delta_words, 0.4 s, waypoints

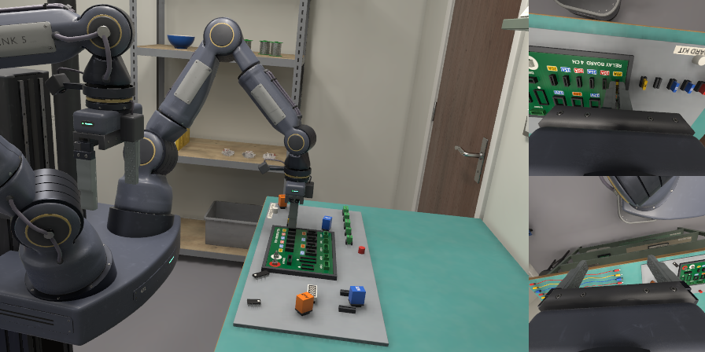R -210 243 664, 0 100 0, 22 0 98, 110. L 108 484 1141, 0 100 0, 12 0 99, 4. Base. Camera 526, 2 30 95, 100 -7 0

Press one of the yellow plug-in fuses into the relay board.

R right 0 L right 0 tipaway 0 open 12 B501500500
